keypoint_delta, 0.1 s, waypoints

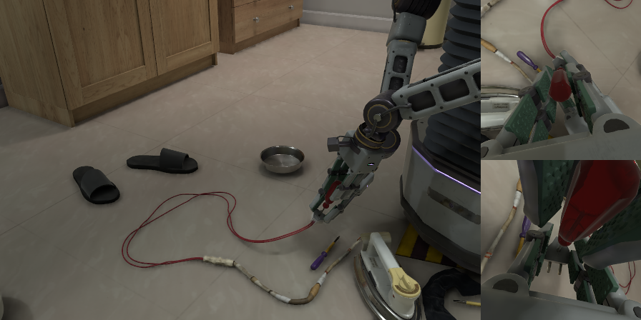R 191 652 901, -69 59 -41, -69 -37 62, 33. L 217 573 880, -31 93 20, -37 -31 88, 25. Camera 756, -1 49 87, 100 2 0

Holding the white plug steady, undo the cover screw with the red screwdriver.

R500500501479486518524511477 L501500502503506474494492526
